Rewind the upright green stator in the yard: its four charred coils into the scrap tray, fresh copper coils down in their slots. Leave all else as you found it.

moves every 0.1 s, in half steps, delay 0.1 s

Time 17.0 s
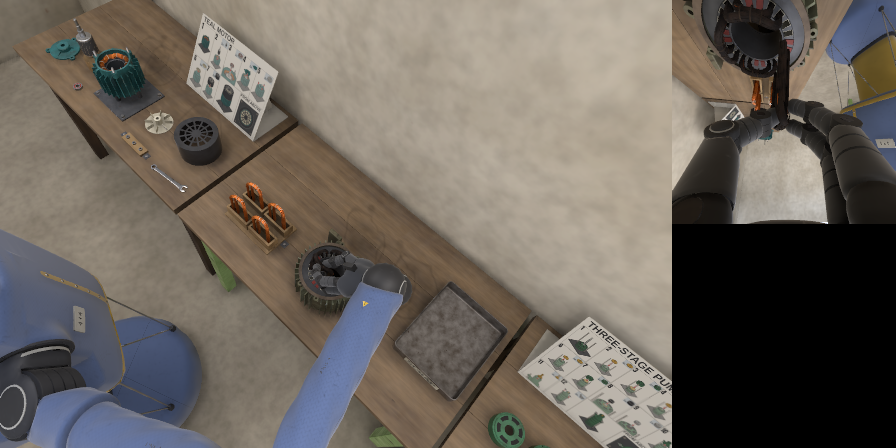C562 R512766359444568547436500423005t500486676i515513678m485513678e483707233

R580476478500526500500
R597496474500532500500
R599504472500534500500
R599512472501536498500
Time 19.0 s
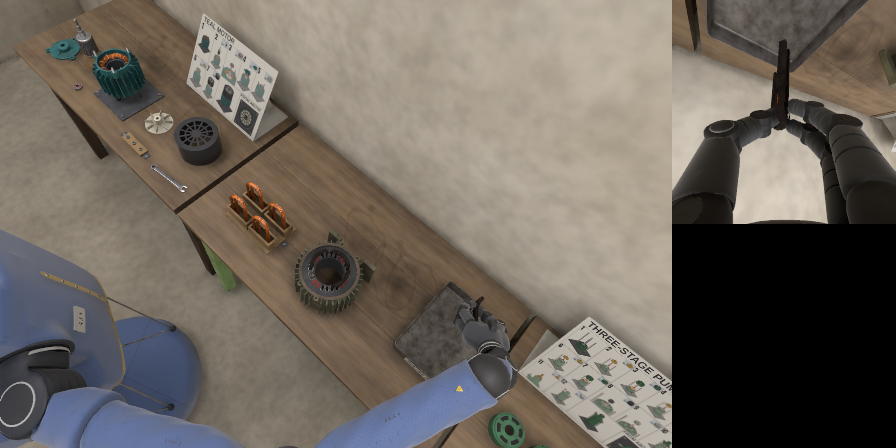C562 R618776332522568570405498531005t500486676i515513678m485513678e491727240

R574508484501528498500
R554506488499522497500
R536504494499514497500
R518500498499508497500
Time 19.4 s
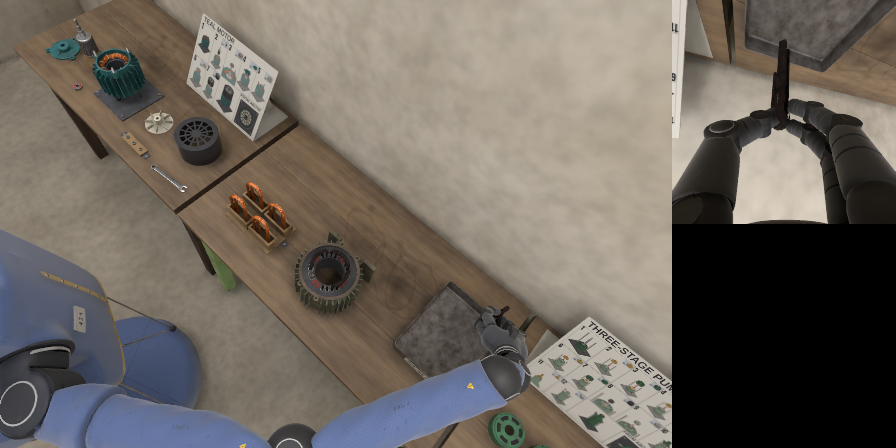C562 R631777329532568566411499545005t500486676i515513678m485513678e493729248

hold
hold
hold
R496506501
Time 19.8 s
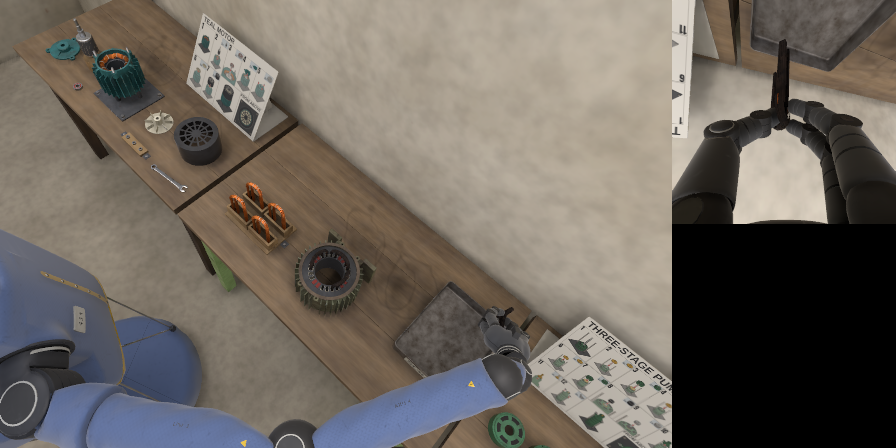C562 R632778329533568565411499546005t500486676i515513678m485513678e493729249

R496518501
R496540499
R496558501
R497578501i500484493m500484494
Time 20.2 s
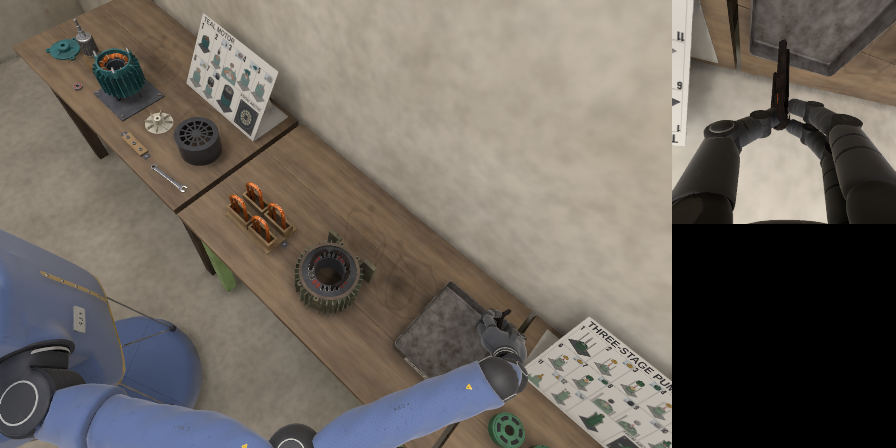C562 R632785329533569565411499546005t500486676i515513678m485513678e494734246

R498588499
R496590499
R496578499
R496558501
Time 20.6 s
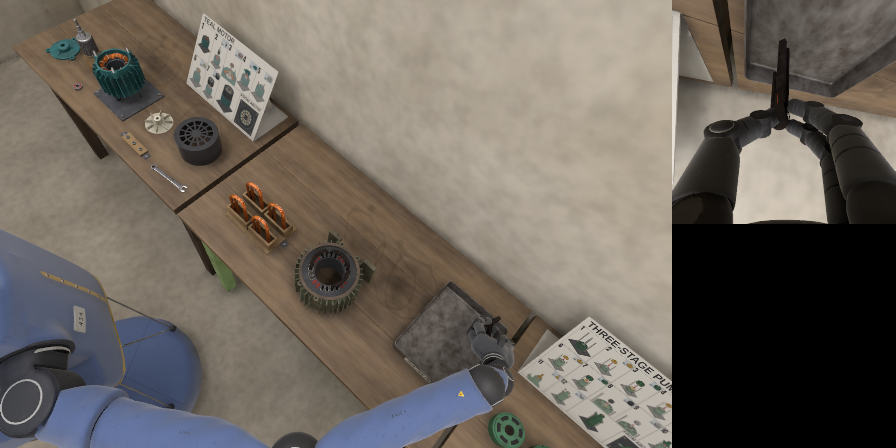C562 R632803329533569565411499546005t500486676i515513678m485513678e495744243

R497542501
R498526499
R498516499t500514494i500488495m500488495
R497506501t500505498i500496498m500496498
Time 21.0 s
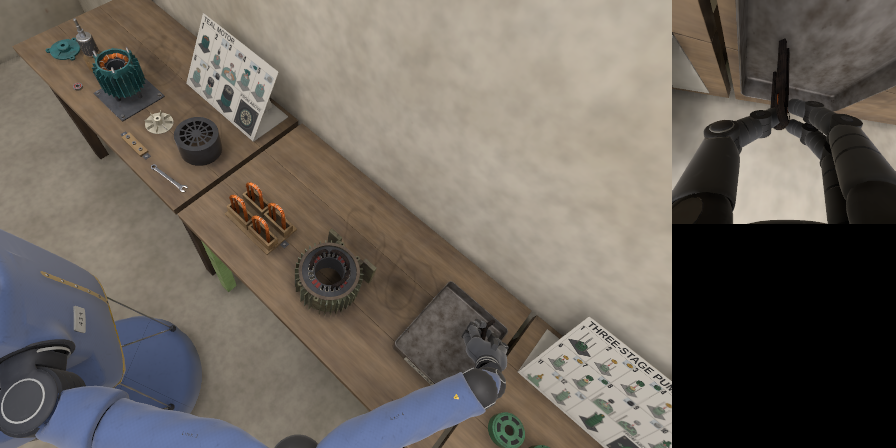C562 R632810329533568565411499546005t500486676i515513678m485513678e495748243

R497502501t500499500i500501500m500501500
Rt500498500i500502500m500502500
Rt500497500i500503500m500503500
Rt500496500i500504500m500504500
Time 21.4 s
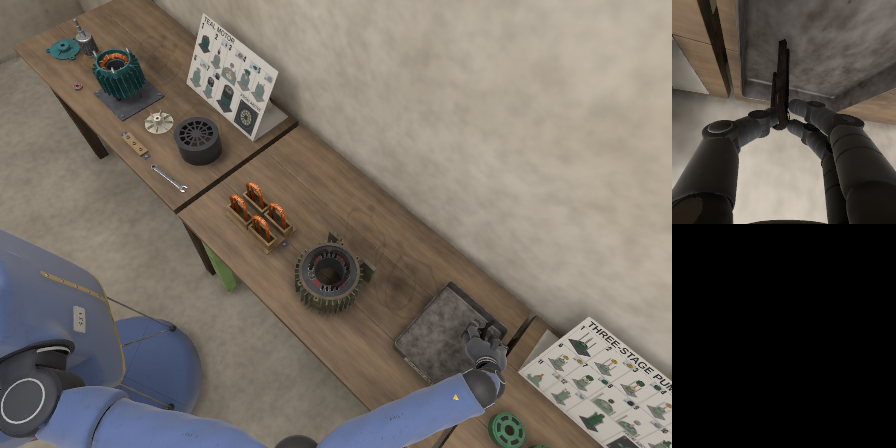C562 R632811329533568565411499546011t500483676i515516678m485516678e495748243

Rt500492500i500508500m500508500
hold
hold
hold
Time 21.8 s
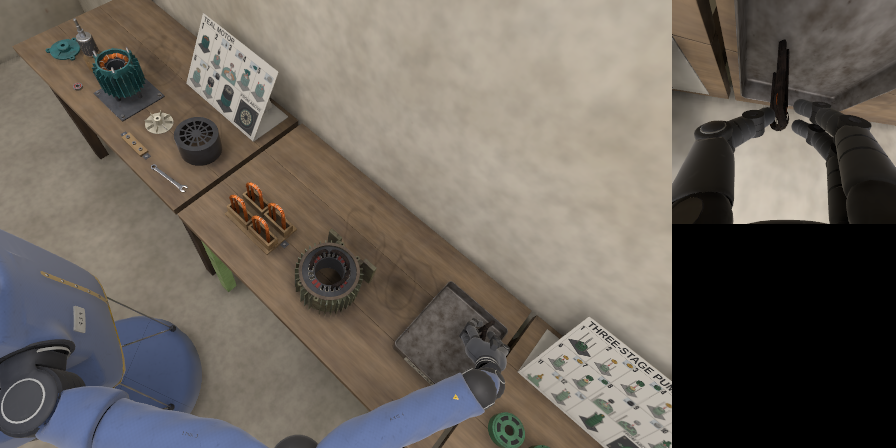C562 R632811329533568565411499546025t500475676i515523678m485523678e495748243

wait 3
R496486501
R496472501
R496446501
R493428502t500503500i500497500m500497499
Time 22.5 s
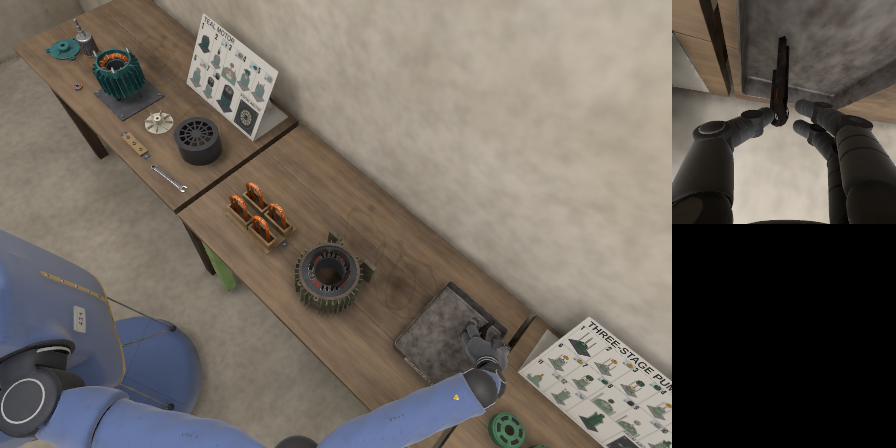C562 R632807329534568565411499546026t500475676i515523678m485524678e495745242

R474420507500502500500t500503499i500497499m500496499e490458475
R452428514500506500500t500502500i500498500m500497500
R424446521500510500500t500503499i500497499m500497499
R402464528499510502500t500500501i500499500m500500501
